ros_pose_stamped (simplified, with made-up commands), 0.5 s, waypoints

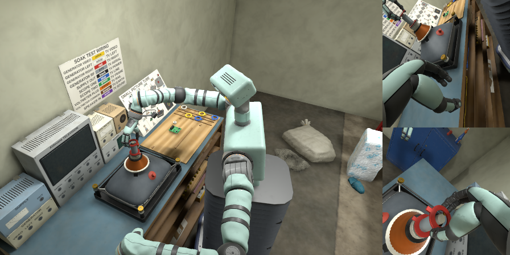R 530 70 1083, -1 -1 -100, 45 89 -1, 42, tips 13 11 105, 20 67 105, 6 66 105. L 378 465 953, -1 0 -100, -37 93 0, 36, tips 13 -15 104, 20 -63 106, 6 -64 105. Base. Camera 133 874 1868, 12 -77 -63, -99 -16 0
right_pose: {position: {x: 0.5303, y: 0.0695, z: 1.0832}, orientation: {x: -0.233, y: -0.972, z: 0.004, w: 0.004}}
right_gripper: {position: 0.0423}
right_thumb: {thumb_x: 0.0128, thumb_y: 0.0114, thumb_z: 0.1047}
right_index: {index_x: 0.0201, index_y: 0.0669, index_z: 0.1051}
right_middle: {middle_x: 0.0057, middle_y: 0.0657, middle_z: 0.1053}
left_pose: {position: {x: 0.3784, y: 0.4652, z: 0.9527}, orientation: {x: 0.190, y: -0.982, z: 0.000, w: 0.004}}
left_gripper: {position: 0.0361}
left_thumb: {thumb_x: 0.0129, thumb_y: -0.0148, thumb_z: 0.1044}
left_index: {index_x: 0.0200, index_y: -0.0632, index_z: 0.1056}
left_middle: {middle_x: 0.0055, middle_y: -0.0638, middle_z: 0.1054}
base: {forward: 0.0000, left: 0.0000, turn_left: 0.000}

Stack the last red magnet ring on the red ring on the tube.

right_pose: {position: {x: 0.5302, y: 0.0693, z: 1.0406}, orientation: {x: -0.233, y: -0.972, z: 0.008, w: 0.003}}
right_gripper: {position: 0.0273}
right_thumb: {thumb_x: 0.0135, thumb_y: 0.0211, thumb_z: 0.1037}
right_index: {index_x: 0.0193, index_y: 0.0609, index_z: 0.1045}
right_middle: {middle_x: 0.0057, middle_y: 0.0607, middle_z: 0.1043}
left_pose: {position: {x: 0.3783, y: 0.4651, z: 0.9529}, orientation: {x: 0.190, y: -0.982, z: 0.000, w: 0.004}}
left_thumb: {thumb_x: 0.0131, thumb_y: -0.0145, thumb_z: 0.1044}
left_index: {index_x: 0.0200, index_y: -0.0633, index_z: 0.1056}
left_middle: {middle_x: 0.0055, middle_y: -0.0639, middle_z: 0.1054}
